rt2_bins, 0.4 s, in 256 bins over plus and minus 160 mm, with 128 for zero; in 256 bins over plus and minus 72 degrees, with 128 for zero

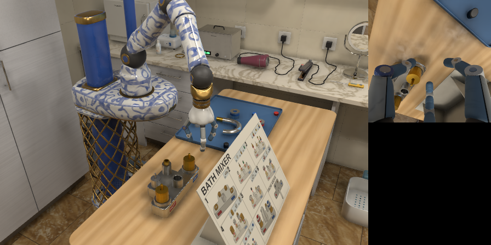R 498 -202 124, 0 0 -100, 100 8 0, 65, tips 0 -40 147, 35 20 147, -35 20 147. Base. Camera 959 -1096 810, -44 74 -52, 86 50 -2

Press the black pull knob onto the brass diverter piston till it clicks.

0 140 196 96 128 128 152 139 128 128 128 128 128 128 128 128 128 128 128 128
